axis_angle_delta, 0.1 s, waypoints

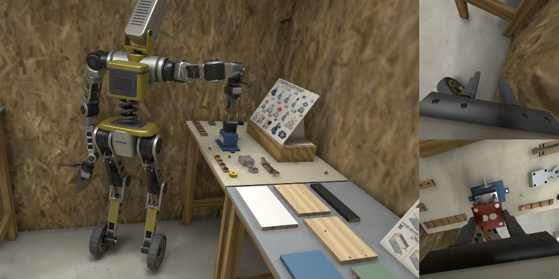R 127 -489 1016, 0 0 -100, -89 -45 0, 59. L 19 360 421, -22 40 -89, 83 56 4, 40. Base. Camera -1457 -647 1448, 92 15 -36, 20 -97 11

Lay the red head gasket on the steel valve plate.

right position: 0.2 -0.3 0.0; rotation: -0.18 -0.06 -0.98 0.7; gripper: 4.9
left position: 0.0 0.1 0.0
base: 0.0 0.0 0.0
